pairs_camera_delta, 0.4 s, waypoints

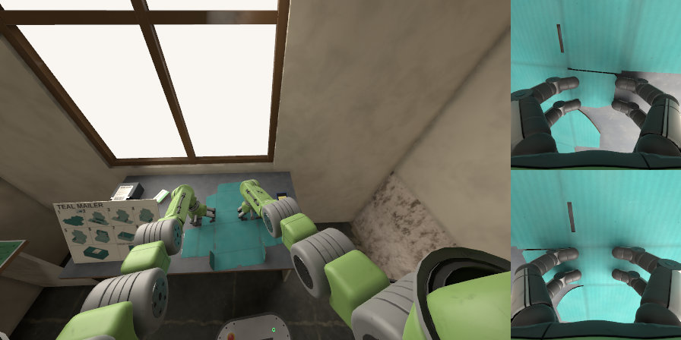R -25 263 962, 0 70 71, -99 11 -11, 43, tips 18 -30 131, 18 29 130, -18 31 131, -18 -30 131. L -268 279 938, 22 67 71, -97 25 6, 46, tips 18 32 131, 18 -30 130, -18 -30 131, -18 32 131. Base. Camera 864, 0 -71 -70

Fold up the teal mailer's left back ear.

R: position x=+1 y=+10 z=+4 rotation rx=-0.3 ry=+0.1 rz=+0.0 grip=+7 thumb thumb_x=+0 thumb_y=+0 thumb_z=+1 index index_x=+0 index_y=+5 index_z=+3 middle middle_x=+0 middle_y=+2 middle_z=+2 ring ring_x=+0 ring_y=-2 ring_z=+2 | L: position x=+5 y=-4 z=-3 rotation rx=+0.7 ry=+3.6 rz=-3.9 grip=-15 thumb thumb_x=+0 thumb_y=-6 thumb_z=-1 index index_x=+0 index_y=+1 index_z=+0 middle middle_x=+0 middle_y=+0 middle_z=-1 ring ring_x=+0 ring_y=-5 ring_z=-2 | base forward=+0 left=+0 turn_left=+0.0
